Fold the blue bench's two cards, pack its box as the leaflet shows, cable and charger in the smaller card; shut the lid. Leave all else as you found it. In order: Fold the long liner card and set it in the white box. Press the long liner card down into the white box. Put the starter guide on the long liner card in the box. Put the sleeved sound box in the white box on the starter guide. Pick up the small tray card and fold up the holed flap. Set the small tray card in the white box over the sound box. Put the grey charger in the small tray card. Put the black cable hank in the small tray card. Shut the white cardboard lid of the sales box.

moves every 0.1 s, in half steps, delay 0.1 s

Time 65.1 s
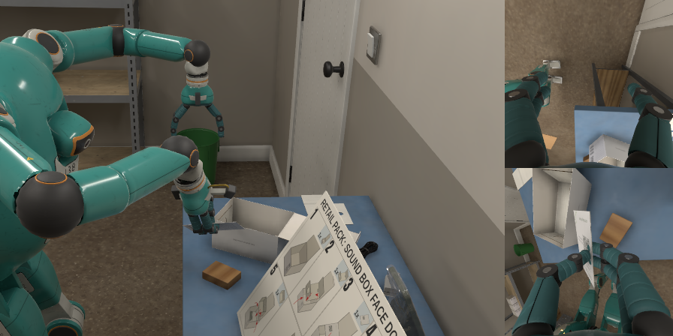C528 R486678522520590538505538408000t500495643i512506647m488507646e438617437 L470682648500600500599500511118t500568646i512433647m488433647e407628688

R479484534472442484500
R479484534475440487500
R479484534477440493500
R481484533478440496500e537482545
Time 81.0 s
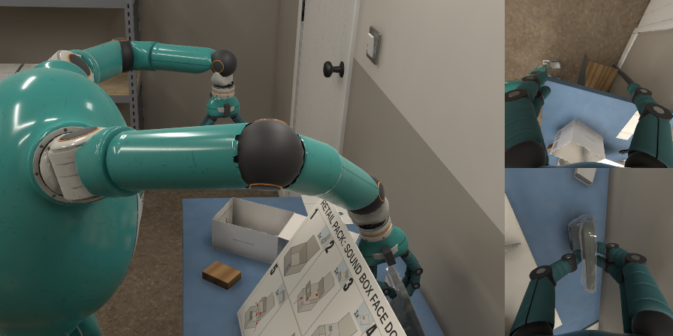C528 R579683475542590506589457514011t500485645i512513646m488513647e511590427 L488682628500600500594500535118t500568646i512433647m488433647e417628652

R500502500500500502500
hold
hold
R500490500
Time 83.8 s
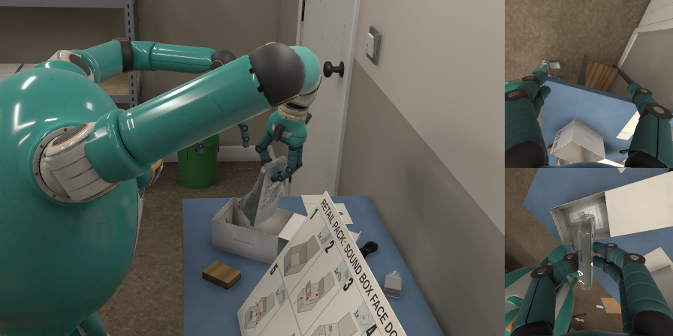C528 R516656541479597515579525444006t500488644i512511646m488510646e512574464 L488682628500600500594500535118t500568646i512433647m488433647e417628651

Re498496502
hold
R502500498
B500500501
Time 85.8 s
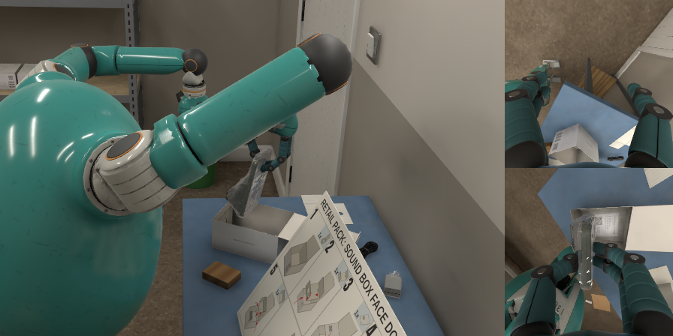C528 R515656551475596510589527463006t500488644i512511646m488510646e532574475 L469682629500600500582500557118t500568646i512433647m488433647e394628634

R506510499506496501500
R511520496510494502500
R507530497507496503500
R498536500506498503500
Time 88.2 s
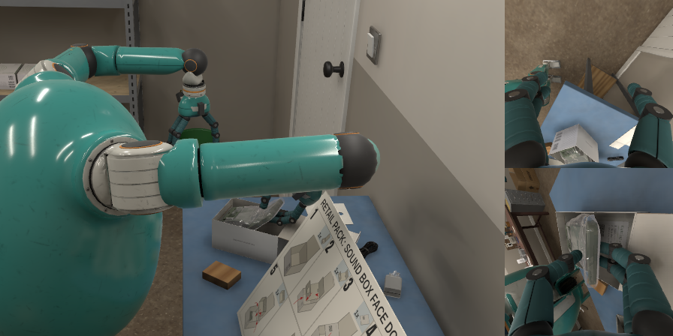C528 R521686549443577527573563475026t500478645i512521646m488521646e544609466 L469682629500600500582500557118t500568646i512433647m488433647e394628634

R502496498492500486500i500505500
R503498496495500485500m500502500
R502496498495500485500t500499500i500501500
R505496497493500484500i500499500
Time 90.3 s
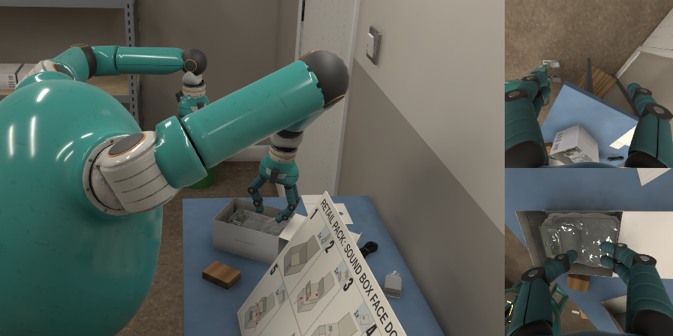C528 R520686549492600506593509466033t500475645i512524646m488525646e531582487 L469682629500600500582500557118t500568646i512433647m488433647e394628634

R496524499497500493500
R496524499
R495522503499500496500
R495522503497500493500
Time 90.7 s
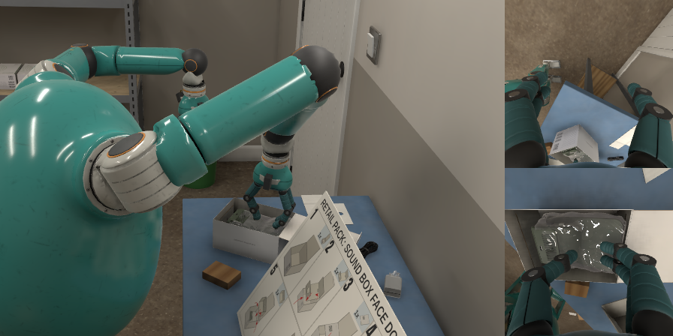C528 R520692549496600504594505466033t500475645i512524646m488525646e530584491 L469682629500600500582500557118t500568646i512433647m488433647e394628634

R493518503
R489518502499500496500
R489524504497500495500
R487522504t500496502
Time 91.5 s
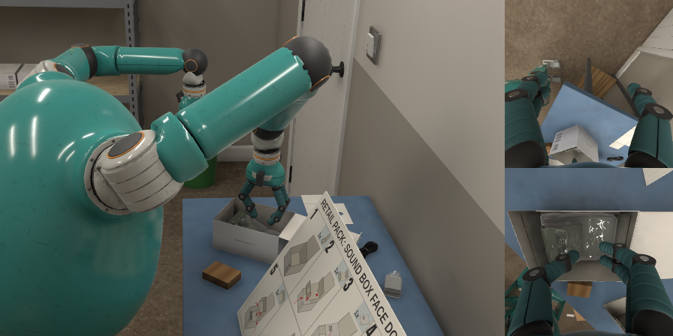C528 R517685550501600503594500466026t500479644i512521645m488522646e526578493 L469682629500600500582500557118t500568646i512433647m488433647e394628634

R503458496
R500486500m500501500
hold
hold
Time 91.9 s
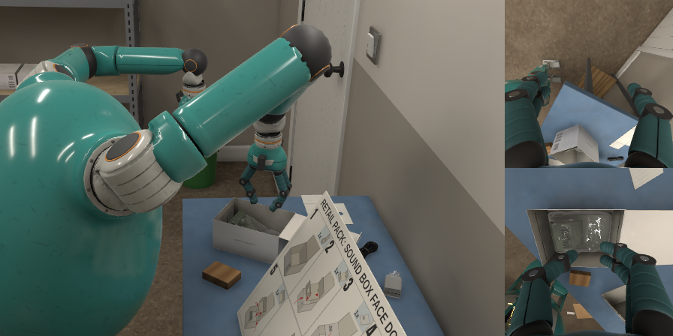C528 R518679550501600503594500466033t500474646i512524647m488524647e526574490 L469682629500600500582500557118t500568646i512433647m488433647e394628634

hold
Rt500493502i500507502m500507502
Rt500479505i500523504m500523504
Rt500464503i500535502m500534502
Rt500461499i500542498m500541498
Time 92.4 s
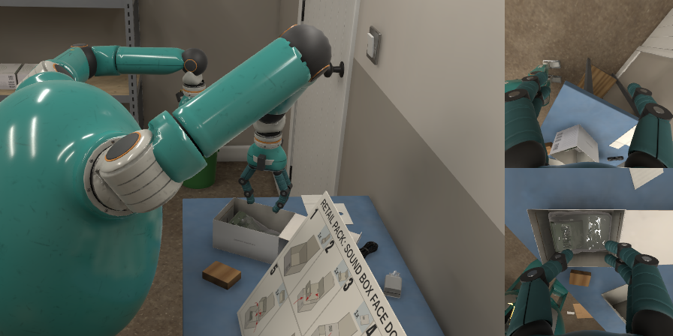C528 R517679550501600503594500466071t500455650i512544651m488544651e526574491 L469682629500600500582500557118t500568646i512433647m488433647e394628634

Rt500470496i500530496m500530496
hold
Rt500492497i500506498
hold
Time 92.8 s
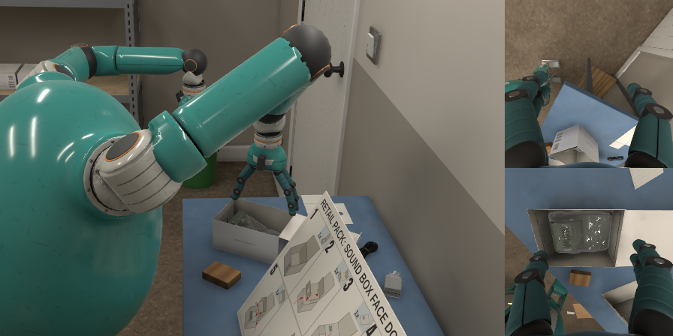C528 R517679550501600503594500466126t500426646i512573647m488573647e526574491 L469682629500600500582500557118t500568646i512433647m488433647e394628634

Rt500499499
B500504500
B501510500
B502518500
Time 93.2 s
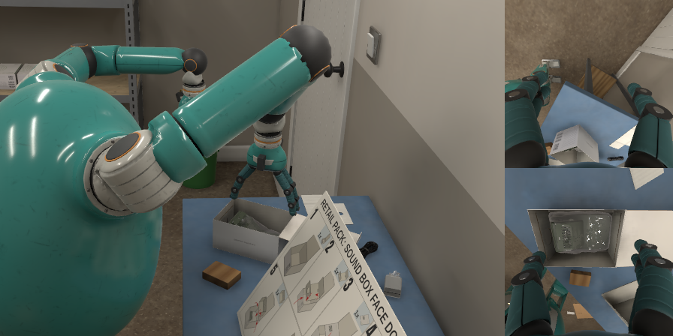C528 R517679551501600503594500466126t500425646i512574647m488573647e525574492 L468682630500600500582500557118t500568646i512433647m488433647e394628635

B503524500
B504529500
R500500502 B504532501
B504534501
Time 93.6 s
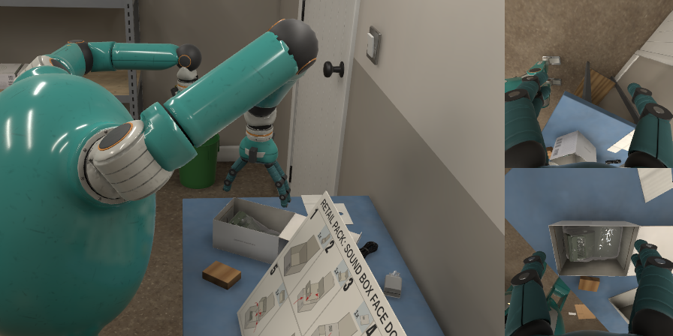C528 R511679562501600503594500466126t500425646i512574647m488573647e519574503 L463682641500600500582500557118t500568646i512433647m488433647e388628646

B504533500
B504531500
B503527500
B503523501
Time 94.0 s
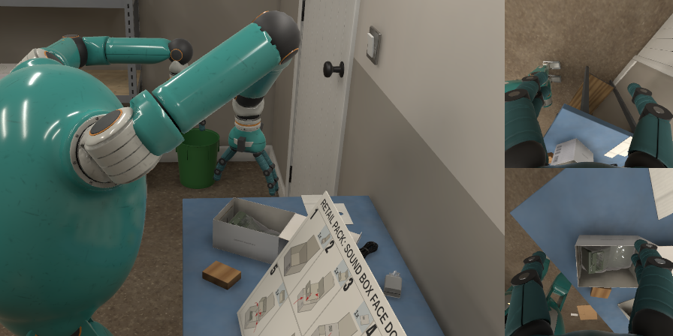C528 R505679575501600503594500466126t500425646i512574647m488573647e513574515 L456682653500600500582500557118t500568646i512433647m488433647e382628658

B502517501
B501510500
hold
hold
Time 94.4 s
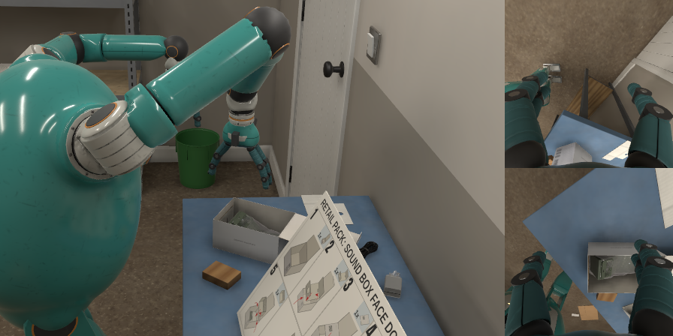C528 R503679579501600502594500466126t500425646i512574647m488573647e511575520 L454682658500600500582500557118t500568646i512433647m488433647e379628663

hold
hold
hold
hold
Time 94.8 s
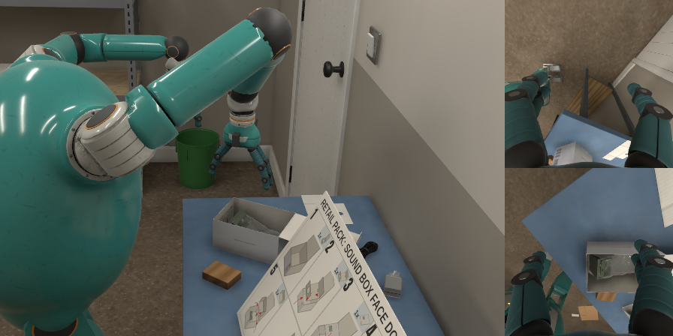C528 R503679579501600503594500466126t500425646i512574647m488573647e511575519 L454682657500600500582500557118t500568646i512433647m488433647e380628662

hold
R517506497500496500500t500503500i500498500m500498500
R534512494500492500500t500511500i500489500m500490500
R542514492500490500500t500512500i500488500m500489500
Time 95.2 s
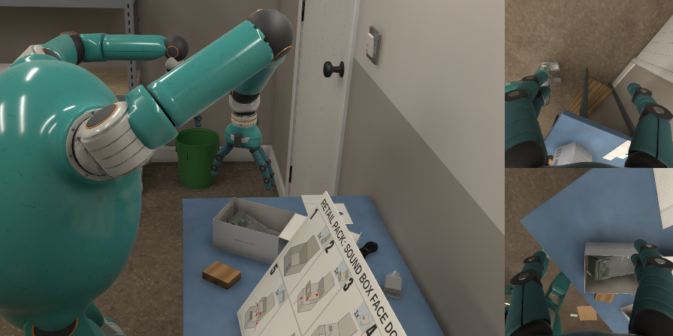C528 R506681578501600503595500469124t500429646i512570647m488570647e513576518 L454682657500600500582500557118t500568646i512433647m488433647e380628662

R540514491500490500500t500510499i500489499m500489499
R540514493500492500500t500507499i500490499m500490499
R540514493498492500500t500506500i500489500m500489500
R540512493500490500500t500506500i500488500m500488500
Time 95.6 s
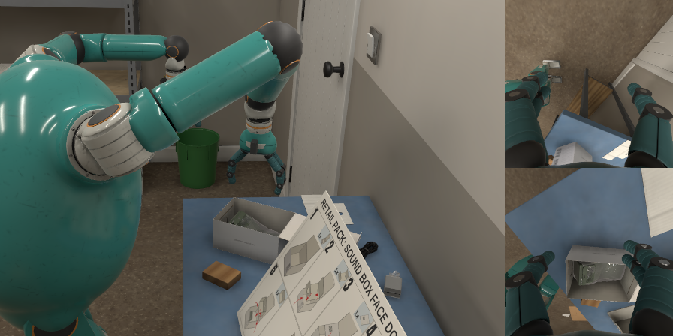C528 R515684576500600502597500475097t500441645i512555646m488555646e517581515 L454682657500600500582500557118t500568646i512433647m488433647e380628662

R538512493500490500500t500506500i500488499m500488499
R540514493500490500500t500507500i500488494m500488495
R540514493500490500500t500508500i500489491m500489491
R540514493500492500500t500509499i500494493m500494493
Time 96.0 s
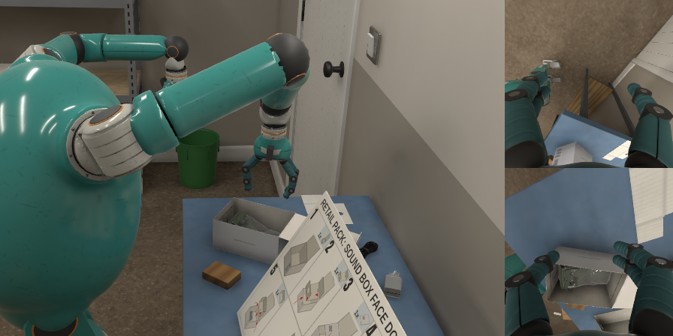C528 R523687575500600502598501483074t500449645i512539642m488540642e520586512 L454682657500600500582500557118t500568646i512433647m488433647e380628662

R540514493500492498500t500509496i500498496m500497495
R538514493498490498500t500509492
R540512493498490500500t500505498i500498499m500498499
R540514493500490500500t500507503i500493498m500494498
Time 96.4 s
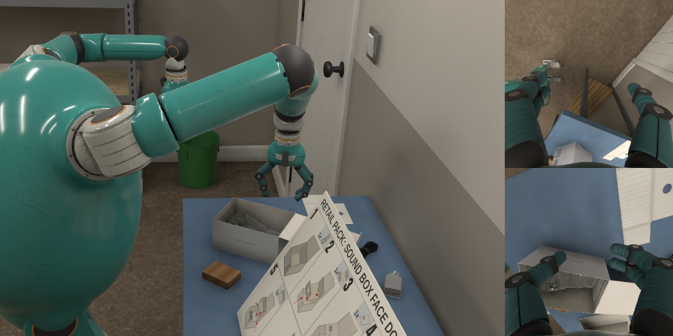C528 R532689573500600501599500490060t500460640i512537638m488536637e523590511 L454682657500600500582500557118t500568646i512433647m488433647e380628662

R540514493500492500500t500501499i500500499m500501500
R540514493500492500500t500503498i500499500m500499500
R540514493500490500500t500499495i500504501m500503501e504516499
R540514491500490500500t500499496e504516499
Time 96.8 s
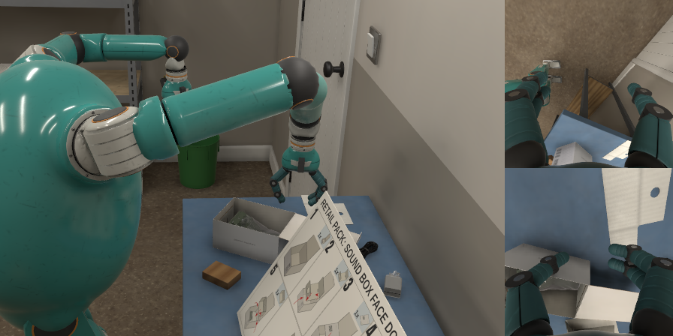C528 R541692571500600501600500497055t500463639i512535637m488535637e524595510 L454682657500600500582500557118t500568646i512433647m488433647e380628662

R538514493500490500500
R538514493500492498500
R540512493500492498500t500500499
R540514493500490500500
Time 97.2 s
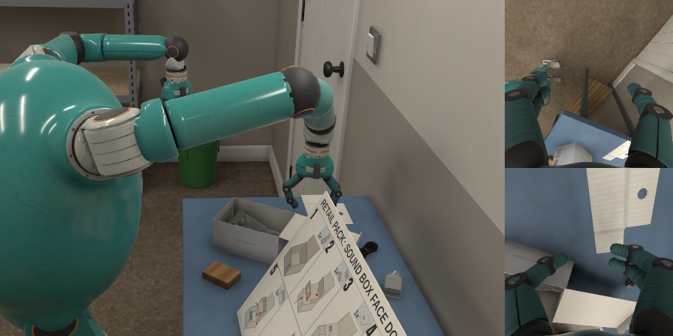C528 R549695570500600501600500503058t500462637i512537637m488536637e526599509 L454682657500600500582500557118t500568646i512433647m488433647e380628662

R540514493500490500500
R540514493498490500500
R538514493498492500500
R523508496
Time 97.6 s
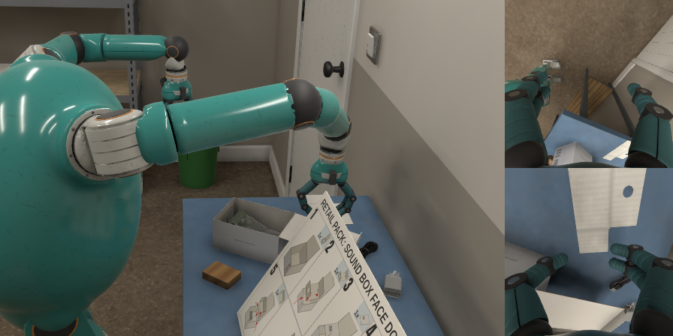C528 R558698568499600500599501511058t500462636i512537637m488536637e526606510 L454682657500600500582500557118t500568646i512433647m488433647e380628662

R506502499500498498500
hold
R500500500
R502504500
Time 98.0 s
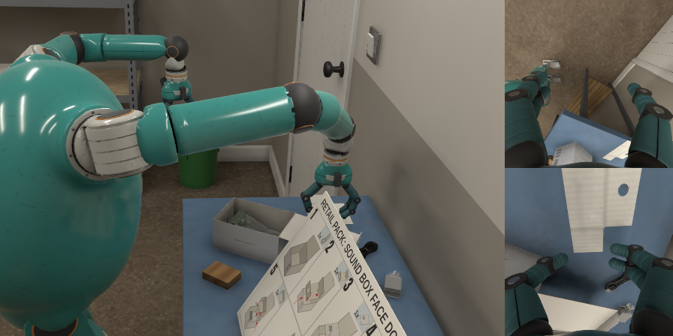C528 R558698568500600500599500511058t500462636i512537637m488536637e526606510 L454682657500600500582500557118t500568646i512433647m488433647e380628662

R501518496
R499534494
R497544493
R498542498
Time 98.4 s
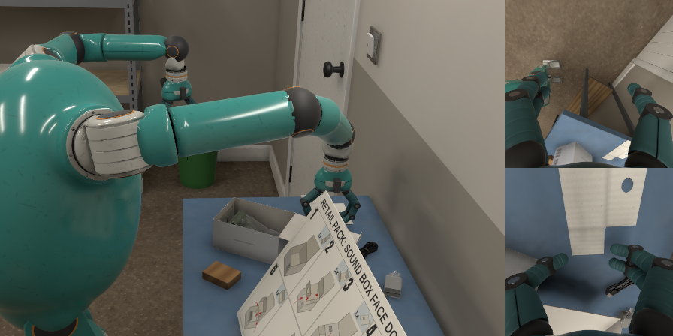C528 R558705567500600500599500512058t500462636i512537637m488536637e527610510 L454682657500600500582500557118t500568646i512433647m488433647e380628662

R500530500
R500520500
R500516500
R500516500
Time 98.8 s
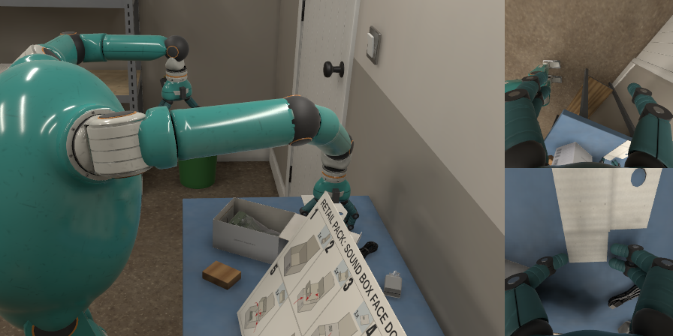C528 R558710567500600500599500512058t500462636i512537637m488536637e526614511 L454682657500600500582500557118t500568646i512433647m488433647e380628662

R500510500
Rm500501500
hold
Rt500500501
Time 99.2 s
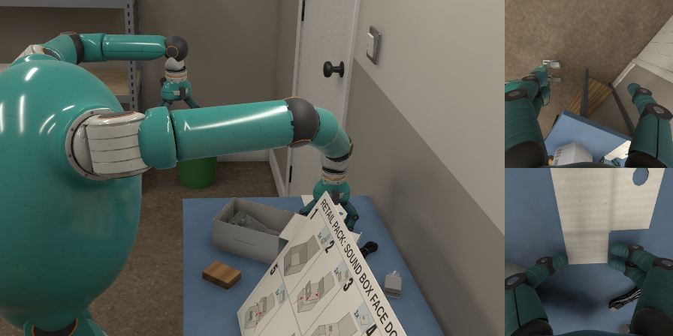C528 R558710567500600500599500512058t500462636i512537637m488536637e526614511 L454682657500600500582500557118t500568646i512433647m488433647e380628662

R500508500m500501501
R500506500
R500504500t500502498i500498497m500499497
R500506500t500504500i500497500m500498500
R500508500t500510498i500493499m500493499
Rt500515496i500489498m500489498
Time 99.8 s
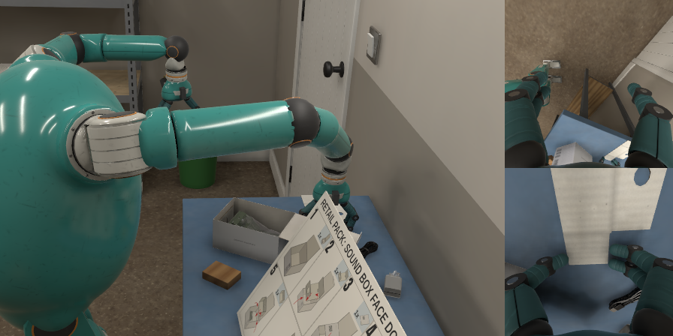C528 R558710567500600500599500512052t500465635i512534636m488534636e526614511 L454682657500600500582500557118t500568646i512433647m488433647e380628662

R500508500t500517493i500487496m500487496
Rt500514494
R498508500
hold
R498508498500500502500t500516493i500489496m500488496
hold
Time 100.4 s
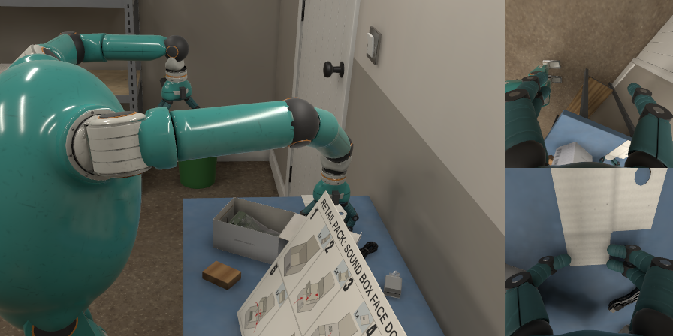C528 R559711567501600500599499512049t500466634i512532635m488533635e526614512 L454682657500600500582500557118t500568646i512433647m488433647e380628662

hold
R498494500
R498478500
R495452505
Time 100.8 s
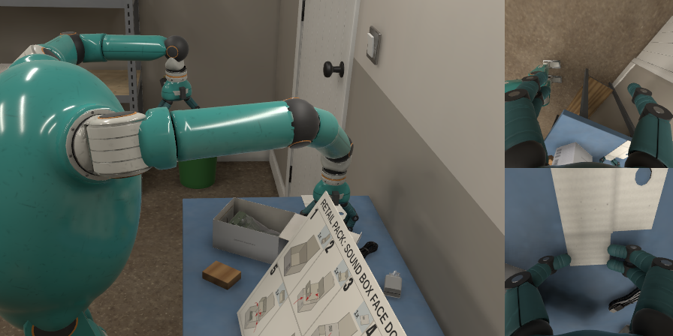C528 R558710567500600500599500512049t500467634i512533635m488533635e527613511 L454682657500600500582500557118t500568646i512433647m488433647e380628662

R483438513e496450499
R457442534
R435452555500502500500
R419458560
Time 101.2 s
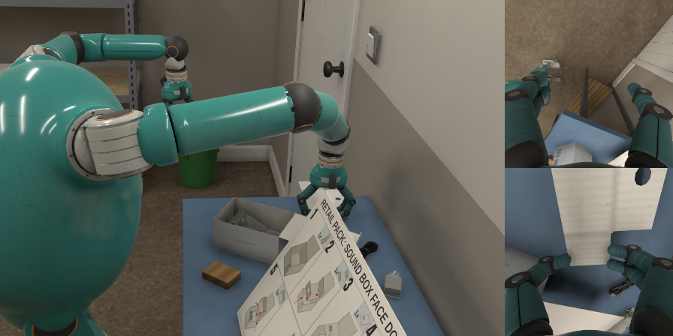C528 R552698572500600500599500511049t500467633i512533635m488533635e525603513 L454682657500600500582500557118t500568646i512433647m488433647e380628663

R415462549
R408466531500502502500
R403470518e479450516
R398474503
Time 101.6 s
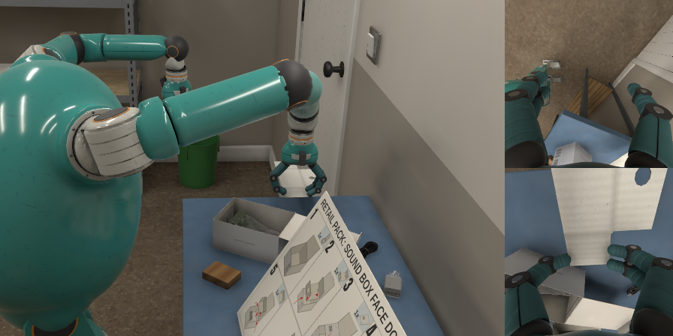C528 R533690582500600500600500510049t500467633i512533635m488533635e520593518 L454682657500600500582500557118t500568646i512433647m488433647e380628662

R394476490
R393480484
R393480484500502502500
R389480483e466452518
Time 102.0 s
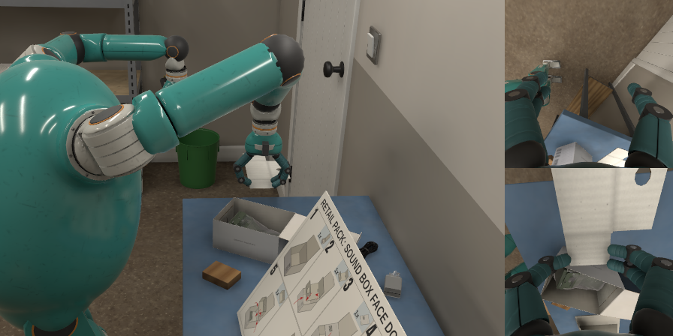C528 R511685580500600500600500509049t500467633i512533635m488533635e516583519 L454682657500600500582500557118t500568646i512433647m488433647e380628662

R391480483
R391478483498502500500
R401482483
R437488488
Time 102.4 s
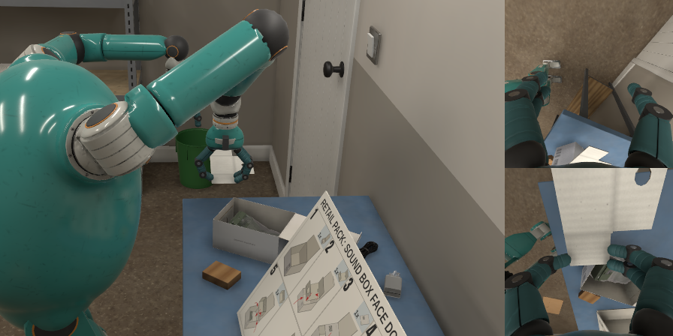C528 R487681577501600500600499508049t500467633i512533635m488533635e507573525 L454682657500600500582500557118t500568646i512433647m488433647e380628662

R478498496
hold
hold
B500500499
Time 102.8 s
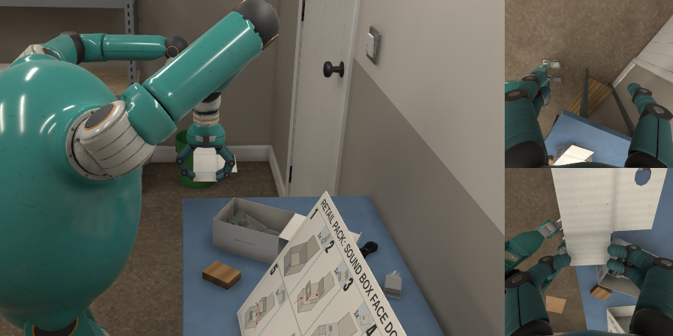C528 R482680576500600500600500507049t500467633i512533635m488533635e506572525 L454682657500600500582500557118t500568646i512433647m488433647e380628662

B500500492
B500500479
B501500464
B501499450
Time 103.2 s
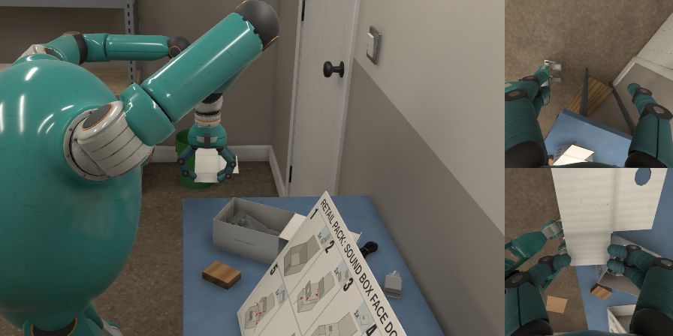C528 R484680573500600500600500503049t500467633i512533635m488533635e506572520 L459682656500600500584500554118t500568646i512433647m488433647e387628664

B501499439
R500500498 B501499433
B501500429
B501500428
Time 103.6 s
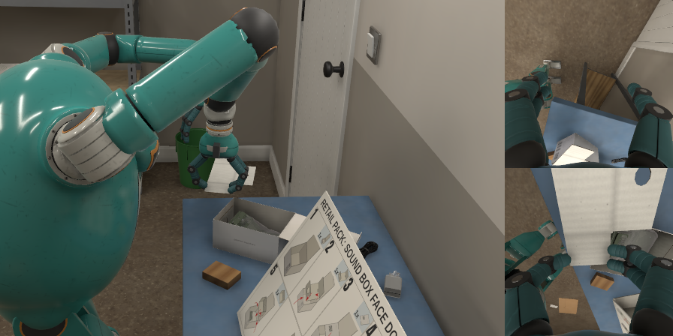C528 R492680558500600500599500485049t500467633i512533635m488533635e503572501 L483682644500600500593500537118t500568646i512433647m488433647e415628665

B501500430
B501499438
B501499447
B500500459
